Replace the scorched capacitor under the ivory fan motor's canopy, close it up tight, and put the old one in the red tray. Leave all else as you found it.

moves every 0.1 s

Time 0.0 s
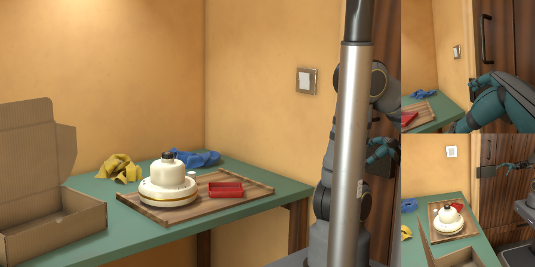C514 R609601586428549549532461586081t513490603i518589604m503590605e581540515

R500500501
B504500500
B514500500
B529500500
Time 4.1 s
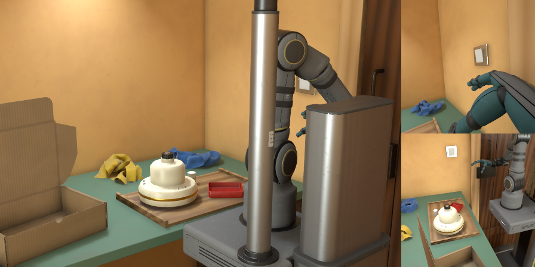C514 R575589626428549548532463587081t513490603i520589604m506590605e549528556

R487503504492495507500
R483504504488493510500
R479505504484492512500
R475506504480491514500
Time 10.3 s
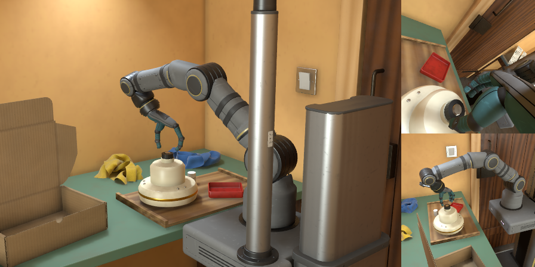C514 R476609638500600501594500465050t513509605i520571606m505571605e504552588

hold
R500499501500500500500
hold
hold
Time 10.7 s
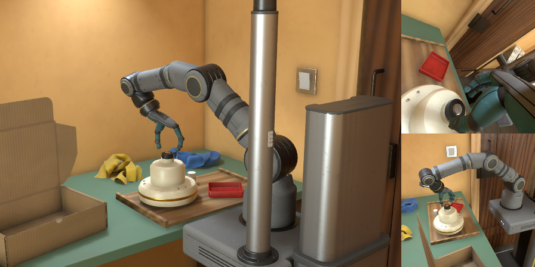C514 R476609638500600500593500464050t513509605i520571606m505571605e504553588

R500503499
R499506498
R498510498
R499512499t500502500i500498500m500497500
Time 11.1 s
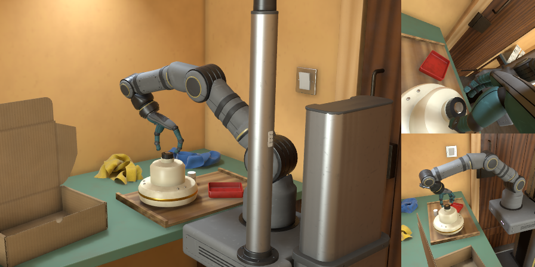C514 R476610637500600500593500464050t513509605i520571606m505571605e504553588

R500513500t500508500i500492500m500491500
R500511500t500511500i500489500m500488500
Rt500504500i500495500m500495500
Rt501512498i500494499m500494499
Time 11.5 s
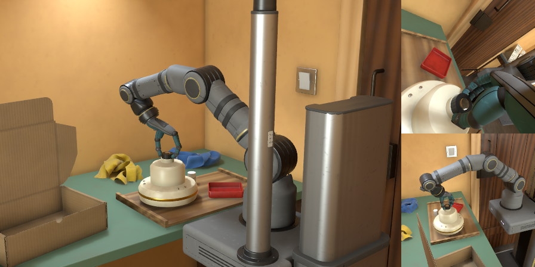C514 R476615637500600500593500464033t513516605i520562606m505561605e503554588

R501500501t502527492i499488497m499489496
Rt503530489i499486496m499487494
Rm499487494
R502499501500498500500t504533486i498484495m500485494
R502499501500490500500t505535485i498483495m500484494
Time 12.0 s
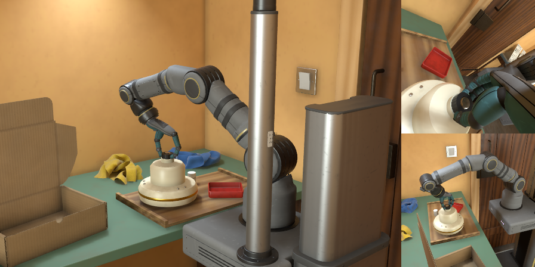C514 R475615637500600500594500465028t512519604i520560605m505559604e503554588

R501499501500478500500t505536483i498482494m500484493
R502499501500465500500t505532487i498485496m500486495
R502499501500455500500t504526491i498488497m500489496
R502499501500450500500t503521493i498490498m500491497
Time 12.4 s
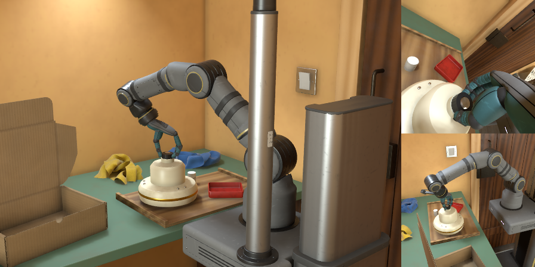C514 R475615637500600500600500499028t512519604i520560605m505559604e505548583

R501499501500448500500t502517495i499493498m500493498
R501499501500448500500t502514497i499494499m500495499
R501499501500448500500t502513497
R501499501500448500500t502519495i499492498m500493498
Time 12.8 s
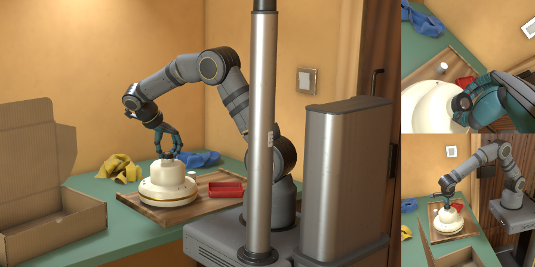C514 R476615637500600500581500558029t513518604i519561605m505559605e513539575

R500499501500448500500t502526491i499488497m500489496
R500499501500449501500t503531488i499485496m500487495
R500499501500449501500t503532487m500487494
R500499501500449501500t503534486i498481495m500483494
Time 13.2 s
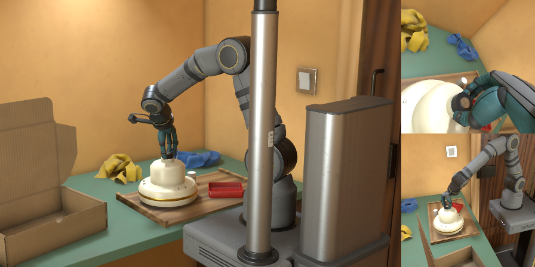C514 R476615637500600500532500595028t513519604i520560605m505559605e525532568

R499499501500448500500
R499499501500450500500t503532487i498482495m499484494
R499500500500453501500t502527491i499486496m499487495
R499500500500458501500t502520494i499489497m500490497
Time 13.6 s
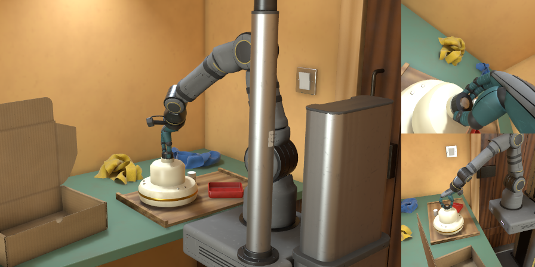C514 R476615637500600500472501596028t512520604i520560605m505559605e534529564

R500500500500463500500t501516496i499491498m500492498
R500500500500466500500t501512497i499493498m500494498
R500500500500467500500t501511498i500493499m500494498
R500500500500465500500t501514497i499491498m500492498
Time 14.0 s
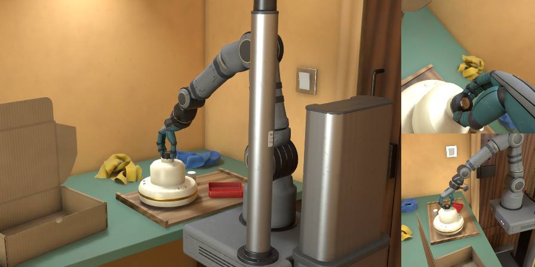C514 R476615637500600500435500576029t513519604i520561605m505560605e536529565

R499500500500463500500t502523493i499487497m500488496
R499499500499459500500t503531489i498482495m500484494
R499499499499454501500t503530489
R499499499500450501500
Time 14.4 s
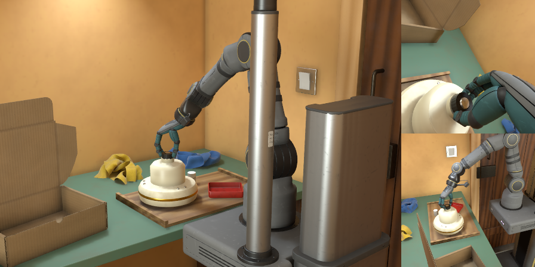C514 R476615637501600500407501538028t512520604i520560605m505559605e535530571

R499499499500448501500t503528490i498484496m500486495
R500499499500448500500t503524492i499487497m500488496
R500499499500448500500t503521494i499489498m500490497
R500500499500448500500t503517496i499492498m500492498
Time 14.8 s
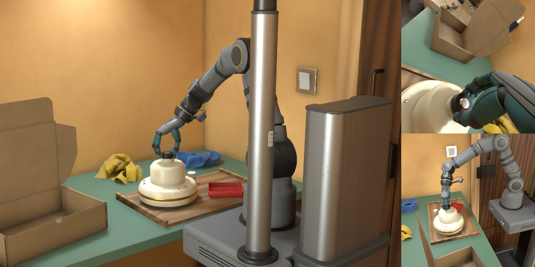C514 R476615637500600500401500484028t512519604i520560605m505559605e532535583

R500500499500447500500t502513497i499493498m500494498
R501500499500448499500t502510498i499495499m500495499
R501500499500448499500t502508498i499496499m500497499
R501499499500448499500t502511498i499495499m500495499
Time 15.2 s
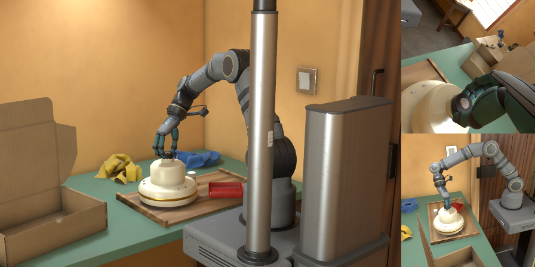C514 R475615637500600500435500424029t512518605i520560605m505559606e527544595

R501500500500448500500t502517496i499492498m500493497
R501499500500451500500t503525493i499488497m500489496
R501499500500455499500t503526492i499487497m500488496
R502499500500466499500t501513498i500494499m500495499
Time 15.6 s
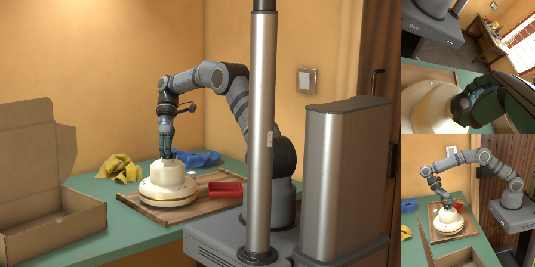C514 R475615637499600500484500401028t513518605i519560605m505558605e520553601

R502499500500479499500t500499500i500501500m500501500
Rt500498500m500501500
R501500500t500498500i499502500m500502500
R501500500500505500500t500498500i500502500m500502500
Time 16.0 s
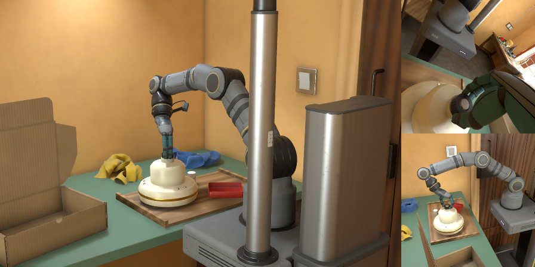C514 R476614637500600500509500400033t512516605i519561605m505561606e517556602

R500500500500513500500t500497500i500503500m500503500
R501499501500527500500t500493500i500507500m500508500
R500499500500541500500t500495500
R501500500500554500500i500504500
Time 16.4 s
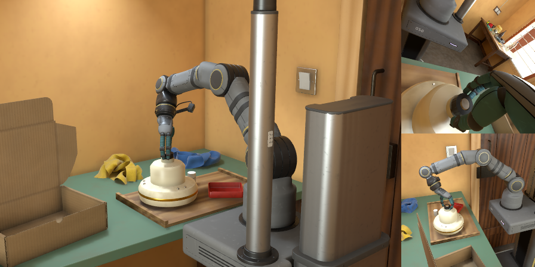C514 R476615637501600500482500402045t512510605i519568606m505567606e521552601

R500499500500562501500
R501499501500567501500i501500500
R500499501500569500500
R501499500500569500500
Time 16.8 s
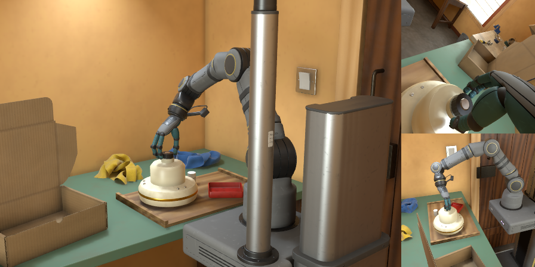C514 R476615637500600500419500442047t512510605i520569606m505569606e530540591

R500499500500569500500
R501499500501569500500
R501500500501569500500
R501500500501561500500
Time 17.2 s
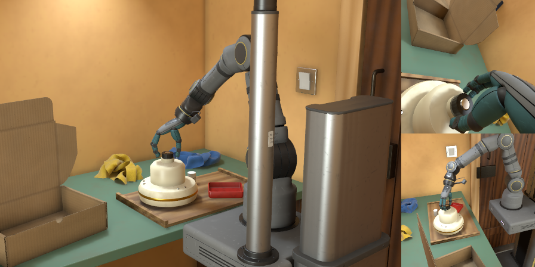C514 R476615637501600500402501522047t512509605i520569606m505569606e535531574

R501499500501549501500
R500499501500538500500
R499499501500532500500
R499500500500531500500
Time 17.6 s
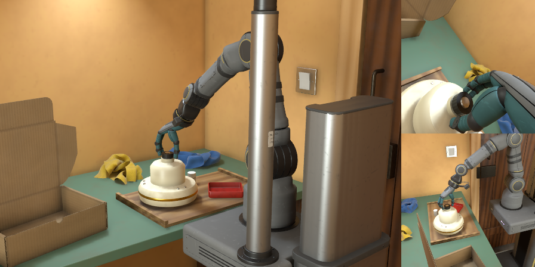C514 R476615637501600499427501568047t512509605i520569606m505569606e536529566

R499499500501531500500
R499500500500532500500
R500500501500532500500
R500499502501533500500
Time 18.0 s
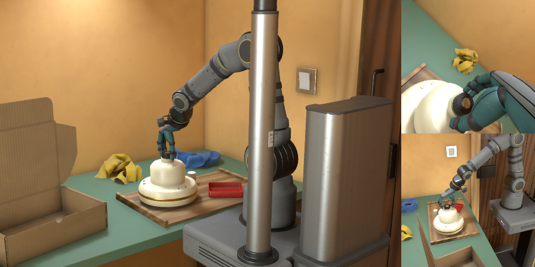C514 R476615637500600499457501590047t512509605i520569606m505569606e535529564

R500499502501542500500
R500499502501554500500
R500499502501564500500
R500499502501569500500
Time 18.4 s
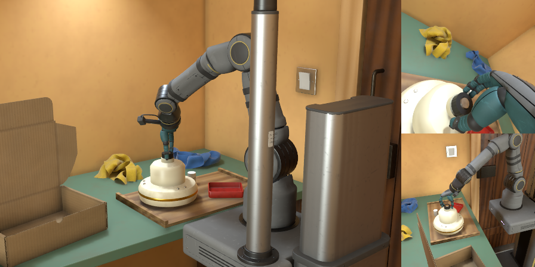C514 R476614637500600499504501600047t512509605i520569606m505569606e529531567

R500500501500570500500
R500501500500570500500
R500501499499569499500
R500501500499569499500
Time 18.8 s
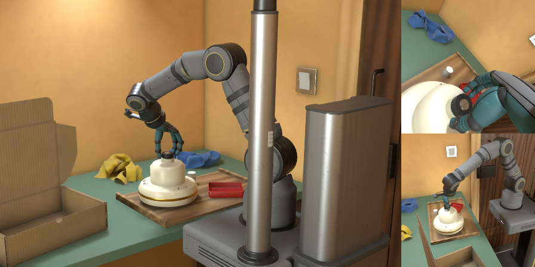C514 R476614637499600501583500555047t512509605i520569606m505569606e514539576

R500501500499564500500
R500501500500558500500t500502500i500498500m501498500
R501500500499549500500t500507500i500493500m501492500
R501500500499540500500t500508500i500492500m500491500
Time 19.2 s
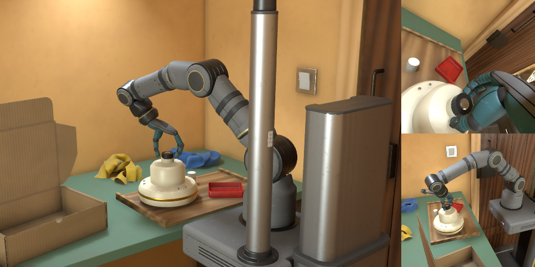C514 R476614637500600501599500486042t512512605i520566606m506566606e504550585

R501500501499526500500t501511498i499495499m500495498
Rt500501500i500498500m500498500
Rt501503500i500498500m500498500
Rt502521495i499488498m499489497
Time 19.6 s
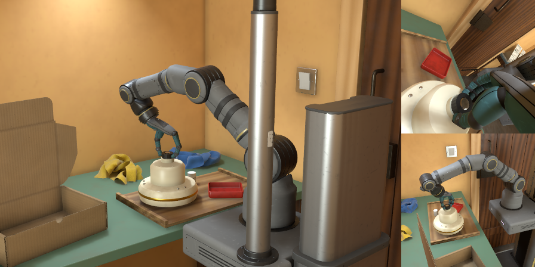C514 R476615637500600500593500464032t512516605i520562605m506561605e503554589

Rt505538484i498480494m499481492
Rt506543478i497477492m499479490
Rt505539482i497480493m500482492
R501499500500496500500t505535485i497481494m500482493
